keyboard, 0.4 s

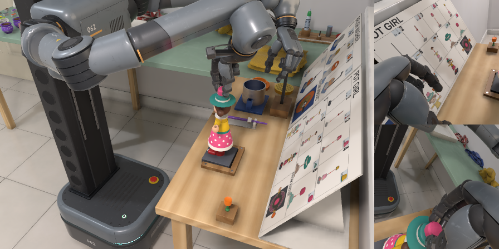R 78 440 732, 0 100 -1, -28 1 96, 16, tips 16 30 123, 25 64 125, 6 62 124, -14 42 57. L 252 489 898, -35 92 -17, -44 0 90, 30, tips 17 -14 124, 26 -78 125, 6 -44 75, -13 -41 66. Base. Camera 680, -2 60 80, 100 3 0

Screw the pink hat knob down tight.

R> a1 w1 e46 x15 thumb 1 2 -1 index 0 -2 -1 middle 0 0 -1
